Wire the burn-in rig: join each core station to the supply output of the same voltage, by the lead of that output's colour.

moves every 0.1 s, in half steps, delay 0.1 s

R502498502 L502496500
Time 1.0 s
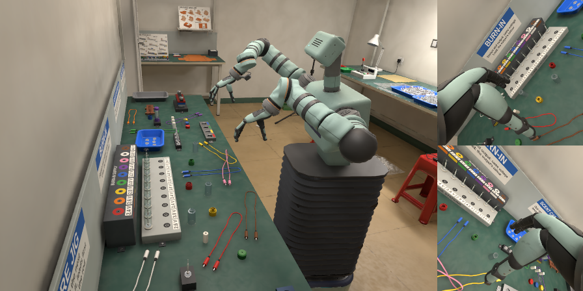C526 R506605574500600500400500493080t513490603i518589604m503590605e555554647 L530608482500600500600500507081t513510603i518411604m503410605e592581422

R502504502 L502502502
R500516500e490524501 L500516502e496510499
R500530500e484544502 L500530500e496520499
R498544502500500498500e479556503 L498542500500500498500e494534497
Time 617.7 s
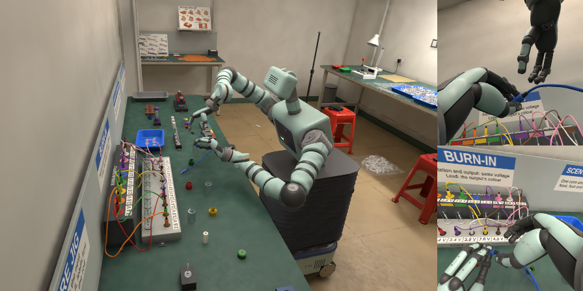C526 R480629539497582443404513525030t512518604i520561605m505561605e514589633 L480640530405517526526588539007t512471604i521452606m506451605e573656469

hold
hold
R502504500498500502500
R502512496496500501500
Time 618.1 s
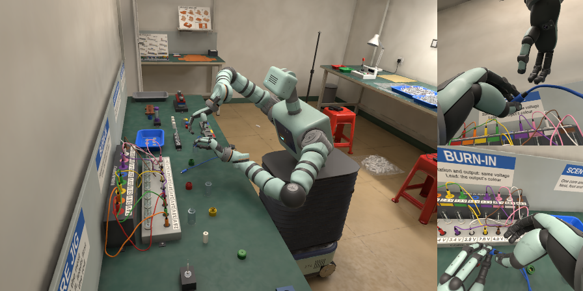C526 R480630539496582443404513524030t512518604i520561605m505561605e514590633 L480640530405517526526588539007t513471604i521452606m506451605e573656469

R502520488492502501500
R500526484490502503500
R500528484492500503500
R500524488494500501500e496512487
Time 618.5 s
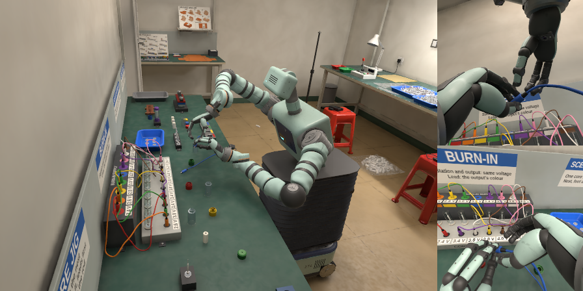C526 R479636535495578438404513524030t512518604i520561605m505561605e512593631 L480640530405517526526588539007t513471604i521452606m506451605e573656469

R501512492e498508488
R503504494
Lt504482493i497509496
hold
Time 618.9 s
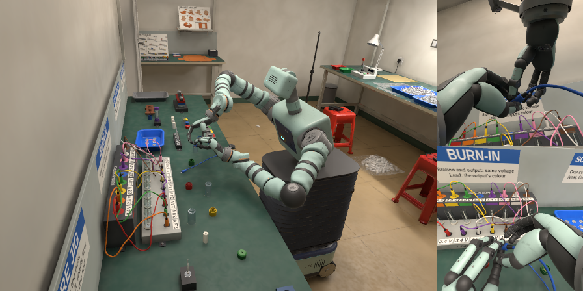C526 R479639534495578437404513524030t512518604i520561605m505561605e512593629 L480640530405517526526588539007t513471604i521452606m506451605e573656469

Rt500503500i500498500m500497500
Rt500505500i500496500m500495500
Rt500505500
Rt500504500i500496500m500495500
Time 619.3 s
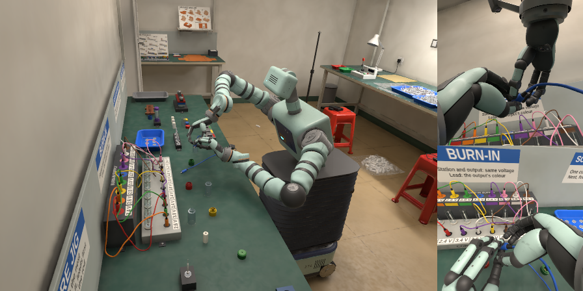C526 R479639534495578437404513524022t512522604i520557605m505557605e512593630 L480640530405517526526588539007t513470604i520451606m505451605e573656469

Rt500504500i500496500m500495500
Rt500504500i500496500m500495500
Rt500504500i500496500m500495500
Rt500504500i500496500m500495500
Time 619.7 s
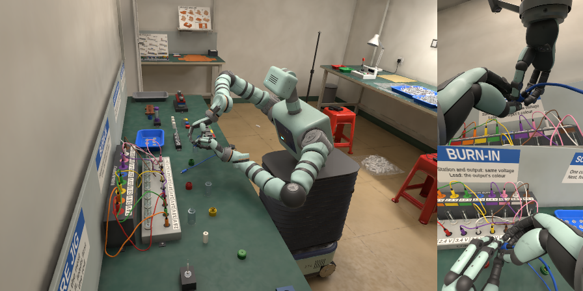C526 R479639534495578437404513524012t513527604i520553605m505551605e512593630 L480640530405517526526588539007t513470604i520451606m505451605e573656469

Rt500504500i500496500m500495500
Rt500501500i500496500m500495500
Rt500499500i500496500m500499500
Rm500500499 Lt503483494
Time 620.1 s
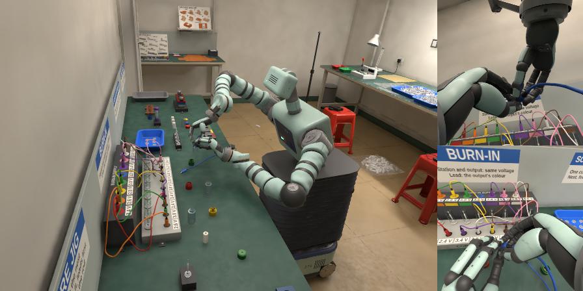C526 R479639534495578437404513524008t513527605i520549605m506547606e512593630 L480640530405517526526588539007t513470604i520451606m505451605e573656469

Rt500507498i500499499m500497498
Rt501512497i499498499m499495498
hold
Rt501509497i499497499
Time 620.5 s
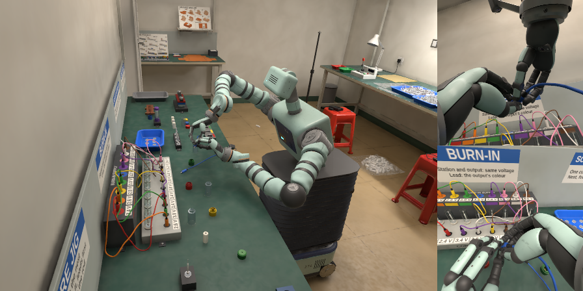C526 R479639534495578437404513524005t513530604i520549605m505546605e512593630 L480640530405517526526588539007t513471604i520451606m505451605e573656469

Ri499496498
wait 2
Lt502487495i499507497m499505498
Lt500496499i500503499m500502499
Lt500501500i500499500m500499500
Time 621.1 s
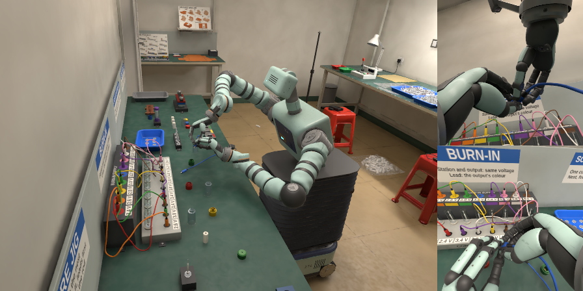C526 R479639534495578437404513524005t513530604i520549605m505546605e512593629 L480640530405517526526588539007t513471604i520451605m505451605e573656469

Lt500501500
Lt500501500i499498500m500498500
Lt500502500i500498500m500498500
Lt500506500i500494500m500495500
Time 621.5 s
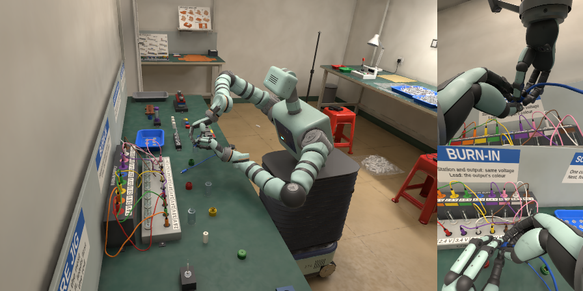C526 R479639534495578437404513524005t513530604i520549605m505546605e512593630 L480640530405517526526588539012t513473605i519449606m505449605e573656469

Lt500505500
Li500497500
Rt500507498 Lt500501500
hold
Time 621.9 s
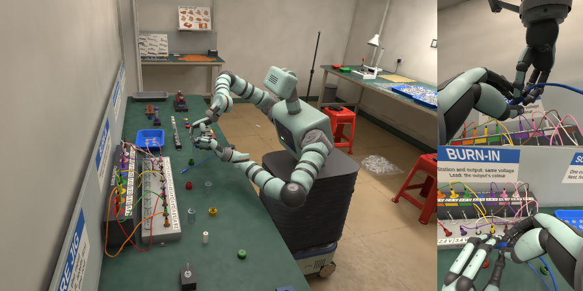C526 R479639534495578437404513524005t513530604i520549605m505546605e512593630 L480640530405517526526588539021t513478605i520444606m505444605e573656469

L510494499
L523492497
L537490493
L546488490
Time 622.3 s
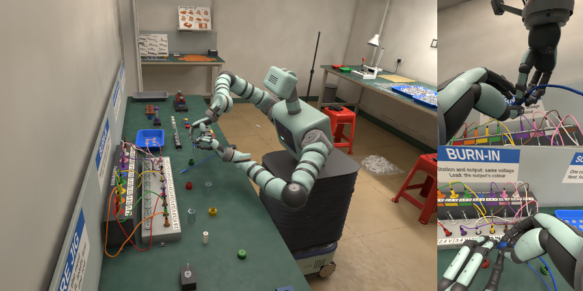C526 R479639534495578437404513524005t513530604i520549605m505546605e512593630 L484639529405517526526588539021t513478605i520444606m505444605e576655467

L539490491
L527492495e515490490
L514494500
hold
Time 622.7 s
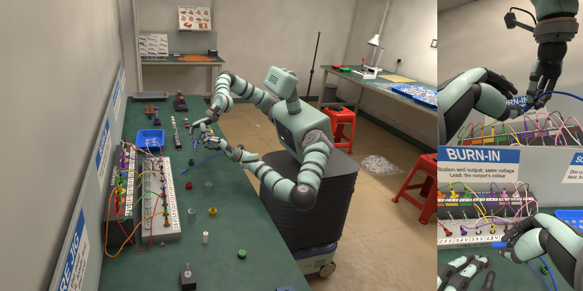C526 R479639534495578437404513524005t513530604i520549605m505546605e512594630 L491638527405517526526588539021t513478605i520444606m505444605e581654464

hold
hold
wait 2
B500502498
R504498502500498500500t499508498i499495499 B501503497
